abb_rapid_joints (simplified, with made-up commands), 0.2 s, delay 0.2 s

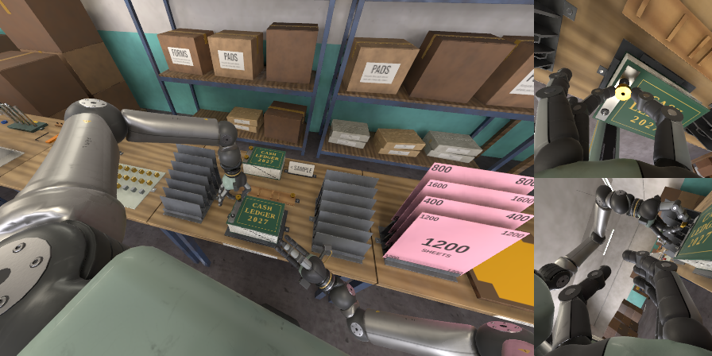R joints 45 29 -126 91 65 37 -143, 344 70 192, 14 90 41, 42 32 -85, 32, tips 0 -27 146, 23 9 146, 0 23 147, -23 23 147. L joints 93 56 -113 104 -69 -3 -97, 485 331 128, 0 0 -100, 59 -81 0, 19, tips 0 19 145, 23 -78 145, 0 -17 146, -23 -78 145. Torso joints 867. Base. Camera 126 34 751, 60 27 -75, 41 -91 0
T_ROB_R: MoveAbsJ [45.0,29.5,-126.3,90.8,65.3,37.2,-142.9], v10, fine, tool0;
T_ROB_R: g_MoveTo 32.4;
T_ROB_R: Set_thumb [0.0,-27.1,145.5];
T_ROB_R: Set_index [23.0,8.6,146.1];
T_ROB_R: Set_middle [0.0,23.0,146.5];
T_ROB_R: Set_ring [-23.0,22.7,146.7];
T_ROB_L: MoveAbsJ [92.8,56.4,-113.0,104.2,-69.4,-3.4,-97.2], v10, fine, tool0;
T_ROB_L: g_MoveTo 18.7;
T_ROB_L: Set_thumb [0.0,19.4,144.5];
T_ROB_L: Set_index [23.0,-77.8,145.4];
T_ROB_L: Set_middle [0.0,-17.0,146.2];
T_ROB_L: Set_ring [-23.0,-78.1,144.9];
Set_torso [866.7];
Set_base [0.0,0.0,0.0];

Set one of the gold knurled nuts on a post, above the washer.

T_ROB_R: g_MoveTo 31.8;
T_ROB_R: Set_thumb [0.0,-27.3,145.6];
T_ROB_R: Set_index [23.0,8.5,146.1];
T_ROB_R: Set_middle [0.0,23.0,146.3];
T_ROB_R: Set_ring [-23.0,23.4,146.7];
T_ROB_L: MoveAbsJ [92.5,56.0,-113.0,103.5,-69.2,-3.4,-97.5], v20, fine, tool0;
T_ROB_L: g_MoveTo 4.1;
T_ROB_L: Set_thumb [0.0,7.3,140.4];
T_ROB_L: Set_index [23.0,-78.5,144.9];
T_ROB_L: Set_middle [0.0,1.2,138.7];
T_ROB_L: Set_ring [-23.0,-77.7,145.0];
Set_base [-0.1,0.0,0.0];
